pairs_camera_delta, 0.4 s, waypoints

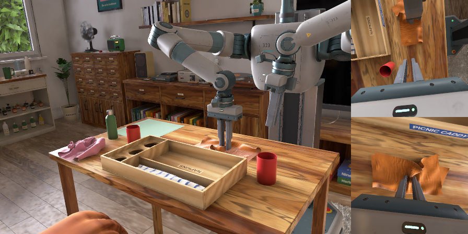R 197 114 1160, 7 96 29, -77 -13 63, 18. L 319 17 971, -7 92 39, 64 -25 72, 16. Base. Camera 460, -6 -96 -28

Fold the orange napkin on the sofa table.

R: position x=-3 y=-2 z=+2 rotation rx=-0.1 ry=+0.0 rz=+0.0 | L: position x=+0 y=+0 z=+0 | base forward=+0 left=+0 turn_left=+0.0
